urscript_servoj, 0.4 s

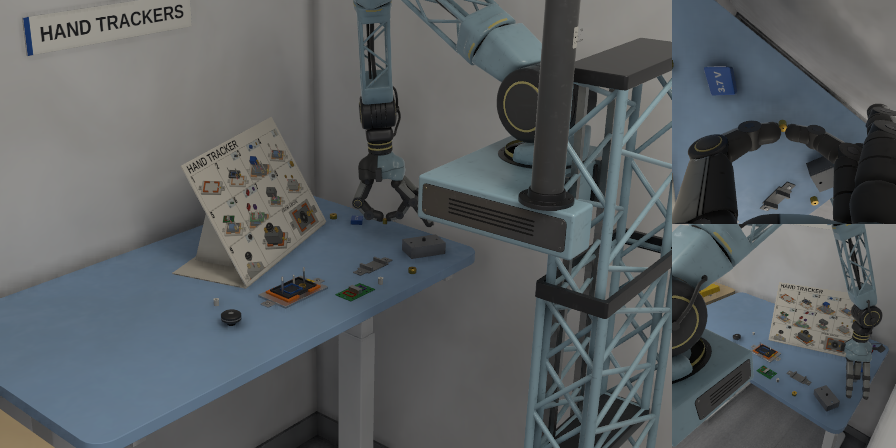R joints 8 57 -19 107 31 24 101, 606 -250 885, -8 -4 -100, -86 -51 9, 4, tips 0 -16 158, 30 112 167, 0 12 160, -30 111 168. Torso joints 692. Base. Camera -758 1565 1791, 60 -71 -38, -77 -64 0
servoj([0.1327, 0.9902, -0.3319, 1.8750, 0.5484, 0.4180, 1.7647])
rq_move(248)
set_thumb([0.000, -0.016, 0.158])
set_index([0.030, 0.112, 0.167])
set_middle([0.000, 0.012, 0.160])
set_ring([-0.030, 0.111, 0.168])
set_torso([0.692])
set_base([0.000, 0.000, 0.0000])

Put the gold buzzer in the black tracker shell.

servoj([0.1254, 0.9794, -0.3398, 1.8779, 0.5447, 0.4289, 1.7684])
rq_move(255)
set_thumb([0.000, -0.011, 0.156])
set_index([0.030, 0.103, 0.173])
set_middle([0.000, 0.004, 0.156])
set_ring([-0.030, 0.098, 0.175])
